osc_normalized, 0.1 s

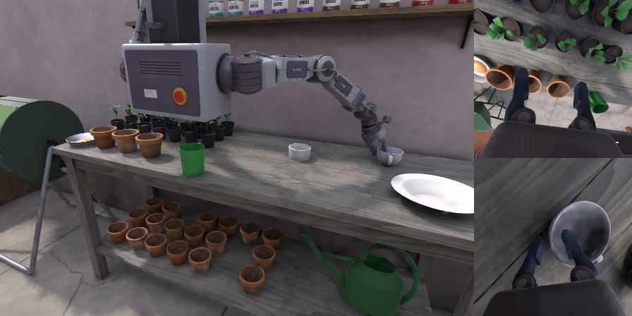R 445 -606 845, 15 -43 -89, -44 -84 33, 27. L 260 321 1074, 0 0 -100, 0 -100 0, 72. Base. Camera -698 -571 1223, 82 43 -38, 46 -89 0

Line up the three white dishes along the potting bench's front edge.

[0.001, -0.001, -0.005, 0.013, 0.005, -0.001, 1.00, 0.000, 0.000, 0.000, 0.000, 0.000, 0.000, -1.00, 0.000, 0.000, 0.000]
